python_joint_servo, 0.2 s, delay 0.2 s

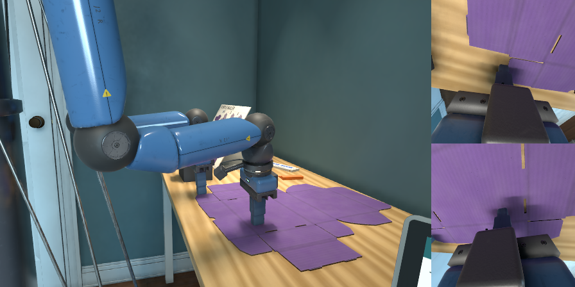R joints -15 -1 97 5 -89 16, 438 -100 16, 9 12 -99, -1 -99 -12, 0. L joints -10 -10 106 0 -92 10, 380 163 13, 7 -1 -100, 0 -100 1, 0. Torso joints 719. Base. Camera 111 -692 309, 34 93 -16, 94 -35 0
right.servo_j([-0.255, -0.014, 1.688, 0.094, -1.561, 0.271])
right.gripper.move(0.000)
left.servo_j([-0.175, -0.182, 1.855, 0.000, -1.606, 0.175])
left.gripper.move(0.000)
torso.move(0.719)
base.move(0.000, 0.000, 0.000)

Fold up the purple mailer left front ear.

right.servo_j([-0.254, -0.014, 1.666, 0.096, -1.539, 0.267])
right.gripper.move(0.001)
left.servo_j([-0.130, -0.185, 1.884, 0.074, -1.618, 0.131])
torso.move(0.718)
base.move(0.000, 0.000, -0.001)
